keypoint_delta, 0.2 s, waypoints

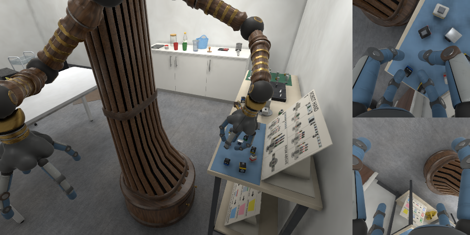R -418 468 358, 0 100 0, 43 0 90, 195, tips 0 -110 179, 109 0 179, 0 109 179, -109 0 179. L 235 587 642, -25 96 8, 63 10 77, 47, tips 0 33 179, 33 0 179, 0 -33 179, -33 0 179. Base. Camera 1448, -2 56 83, 100 3 0

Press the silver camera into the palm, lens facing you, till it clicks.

R500500500t500500500i500500500m500500500r500500500 L501491501498499497504500503t500498499i495500498m500504498r503500499 B500500500
